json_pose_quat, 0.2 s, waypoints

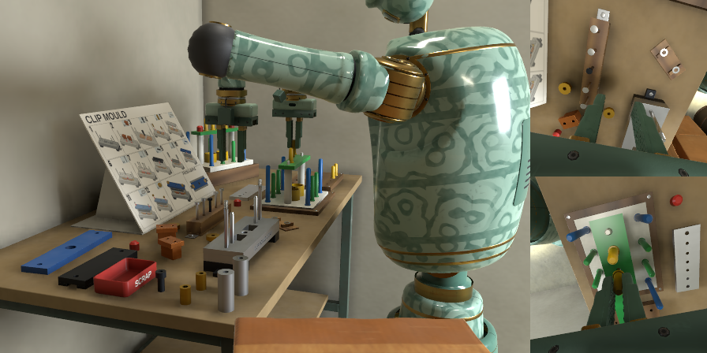R 431 -118 987, 0 0 -100, 98 18 0, 11. L 461 157 990, 1 0 -100, -99 -17 -1, 34. Base. Camera -178 1209 1198, 45 -87 -20, -88 -47 1
{"right": {"position": [0.431, -0.118, 0.987], "rotation": [0.001, 0.642, 0.767, -0.002], "gripper": 0.011}, "left": {"position": [0.461, 0.157, 0.990], "rotation": [0.001, -0.764, 0.645, -0.003], "gripper": 0.034}, "base": [0.000, 0.000, 0.000]}

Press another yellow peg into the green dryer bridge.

{"right": {"position": [0.431, -0.118, 0.985], "rotation": [0.001, 0.643, 0.766, 0.002], "gripper": 0.000}, "left": {"position": [0.461, 0.156, 0.991], "rotation": [-0.001, -0.764, 0.645, -0.005]}}
